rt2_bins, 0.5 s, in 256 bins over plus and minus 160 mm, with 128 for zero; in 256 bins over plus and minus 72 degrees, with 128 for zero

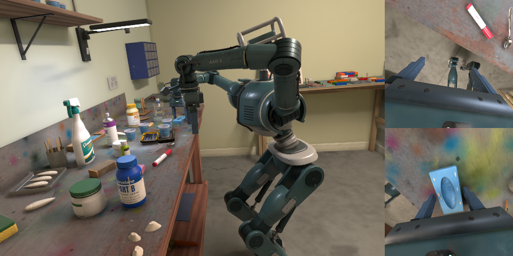R 409 -337 24, 0 -1 -100, 85 -52 1, 67. L 416 274 148, 0 0 -100, 0 -100 0, 110. Base. Camera 514 1093 392, -11 -95 -29, -98 15 -10

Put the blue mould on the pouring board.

0 128 128 127 129 128 128 109 128 128 128 128 128 128 0 128 128 128
